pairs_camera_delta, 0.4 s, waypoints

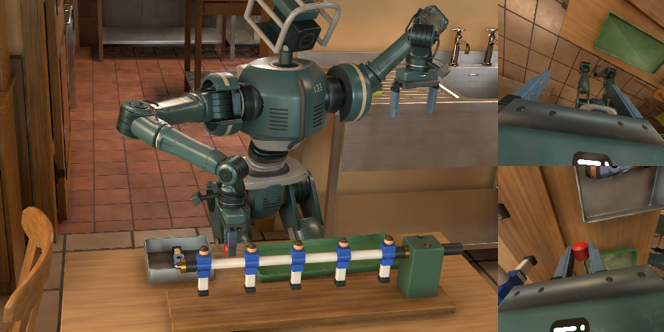R -47 203 1785, -4 92 38, -24 -38 89, 27. L 447 -151 1983, -5 92 39, -91 12 -39, 110. Base. Camera 984, 5 -92 -39

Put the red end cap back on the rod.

R: position x=-135 y=-13 z=-95 rotation rx=-0.4 ry=+1.6 rz=+1.1 grip=-27 | L: position x=+0 y=+0 z=+0 | base forward=+0 left=+0 turn_left=+0.0
